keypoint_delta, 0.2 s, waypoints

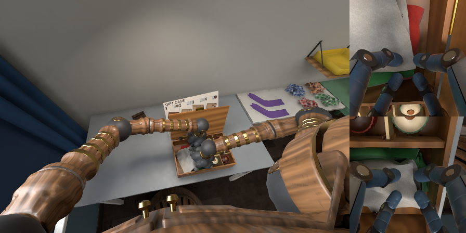R 163 923 258, -1 100 4, -57 3 -82, 39, tips 0 -29 178, 29 0 179, 0 29 179, -29 0 179. L 141 926 387, -1 100 4, -82 -3 57, 32, tips 0 26 179, 26 0 179, 0 -26 179, -26 0 179. Base. Camera 1005, 0 83 56, 100 0 0

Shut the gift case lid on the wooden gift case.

R500497501499500494504499502t500500500i501499500m500500500r499500500 L500494498496499505503500500t500502500i502500500m500498500r498500500 B500500500
